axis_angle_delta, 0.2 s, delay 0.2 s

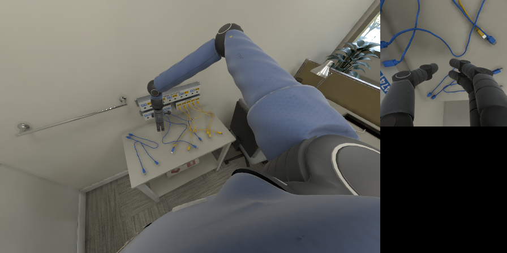R 790 -114 142, 8 8 -99, -97 24 -6, 24, tips 0 -24 177, 15 22 178, -15 23 178. Base. Head -27 51. Camera 127 -41 919, 56 -28 -78, -45 -89 0

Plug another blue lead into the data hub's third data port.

position: -4.5 4.6 -3.5; rotation: -0.10 0.07 0.99 33.6; gripper: 2.4; thumb: 0.0 0.1 0.0; index: 0.0 0.0 0.0; middle: 0.0 0.0 0.0
